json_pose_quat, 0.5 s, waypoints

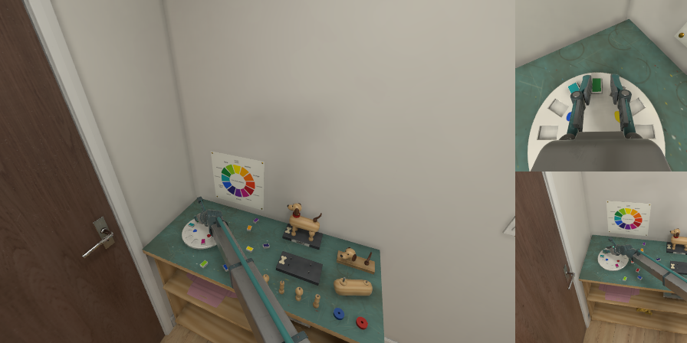R 773 865 57, 42 71 -56, 87 -49 3, 31. Base. Camera 38 206 894, 79 34 -51, 39 -92 0
{"arm": {"position": [0.773, 0.865, 0.057], "rotation": [0.225, -0.759, -0.452, -0.411], "gripper": 0.031}, "base": [0.000, 0.000, 0.000]}

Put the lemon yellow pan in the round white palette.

{"arm": {"position": [0.817, 0.692, 0.082], "rotation": [0.140, -0.690, -0.667, -0.244], "gripper": 0.047}}
